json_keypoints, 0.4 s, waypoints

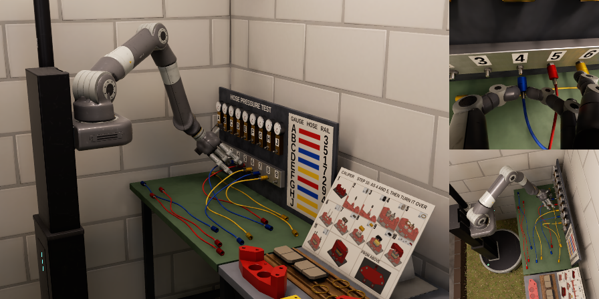R 702 227 115, 68 -13 -72, -19 -98 0, 9, tips 0 -19 159, 30 99 174, 0 13 161, -30 99 174. Base. Camera -509 -1946 830, 47 85 -26, 88 -48 -1
{"arm": {"points": [620.3, 243.0, 201.7, 704.4, 241.4, 114.8, 699.0, 213.1, 114.9], "thumb": [0.0, -19.0, 158.9], "index": [30.3, 98.7, 173.9], "middle": [0.0, 13.0, 160.9], "ring": [-30.3, 99.0, 174.0]}, "base": [0.0, 0.0, 0.000]}

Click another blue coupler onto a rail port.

{"arm": {"points": [635.2, 243.2, 201.2, 718.2, 236.6, 114.3, 714.4, 217.0, 114.4], "thumb": [0.0, 1.0, 145.9], "index": [30.3, 97.7, 174.6], "middle": [0.0, -17.0, 138.9], "ring": [-30.3, 95.0, 175.6]}, "base": [-0.2, 0.0, 0.000]}
